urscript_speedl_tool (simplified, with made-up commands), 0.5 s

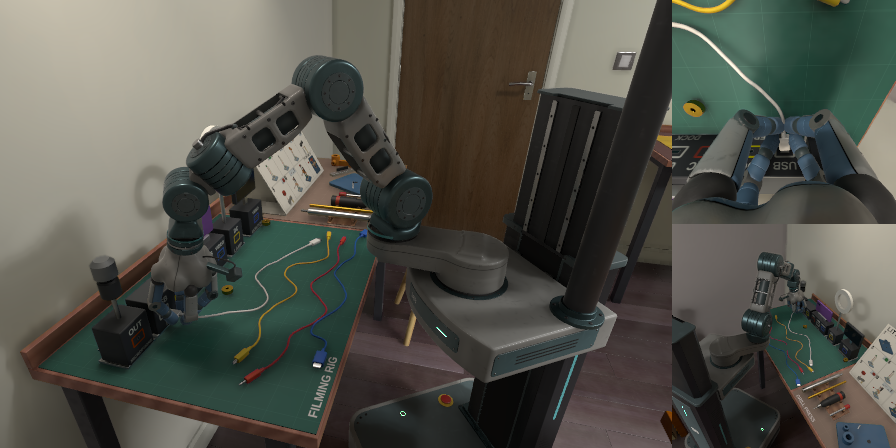R -293 515 625, -19 98 6, -86 -14 -50, 13, tips 0 -11 155, 12 0 155, 0 21 159, -21 0 158. Base. Camera 1361, 0 46 89, 100 0 0

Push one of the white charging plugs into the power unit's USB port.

speedl(in_tool([-0.009, 0.010, 0.003, -0.01, -0.01, 0.00]), a=5)
rq_move(255)
set_thumb([0.000, 0.003, -0.003])
set_index([-0.007, 0.000, -0.006])
set_middle([0.000, -0.008, -0.005])
set_ring([0.007, 0.000, -0.006])
set_base([0.000, 0.000, 0.000])
